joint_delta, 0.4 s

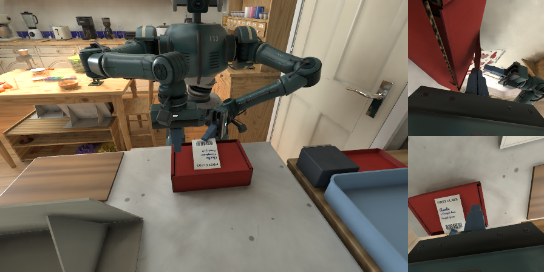R joints 92 21 -85 72 -90 95 50, 549 -102 137, 0 0 -100, 3 -100 0, 0. L joints 84 31 -122 122 150 63 -150, 464 -13 100, 80 -58 -13, 16 -1 99, 0. Torso joints 383. Base. Camera 981 -83 448, -83 10 -54, 12 99 1

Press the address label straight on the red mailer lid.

L475485495476475501510499 B500500500
